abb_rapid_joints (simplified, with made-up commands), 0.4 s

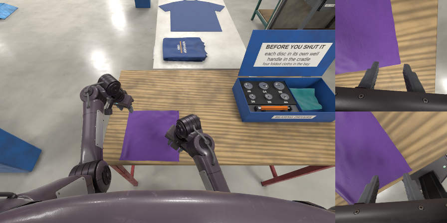R joints -12 -6 -19 109 -11 -94 -117, 378 -32 91, 4 17 -98, -56 -81 -17, 46. L joints 23 -2 13 76 -55 -92 26, 568 210 106, 13 -7 -99, 30 95 -3, 46. Torso joints 909. Base. Head 0 56. Camera 125 1 748, 56 0 -83, 0 -100 0
T_ROB_R: MoveAbsJ [-11.7,-6.4,-19.1,108.7,-11.3,-94.3,-117.2], v10, fine, tool0;
T_ROB_R: g_MoveTo 45.7;
T_ROB_L: MoveAbsJ [23.0,-2.4,13.2,75.9,-55.5,-92.1,26.3], v10, fine, tool0;
T_ROB_L: g_MoveTo 45.7;
Set_torso [909.1];
Set_base [0.0,0.0,0.0];
Set_head [-0.1,56.1];

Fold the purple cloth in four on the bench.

T_ROB_R: MoveAbsJ [-4.7,-4.5,-29.1,99.7,-14.8,-94.1,-116.7], v150, fine, tool0;
T_ROB_L: MoveAbsJ [27.0,-1.1,0.0,66.1,-44.0,-88.1,34.4], v200, fine, tool0;
Set_base [-0.2,0.0,0.0];
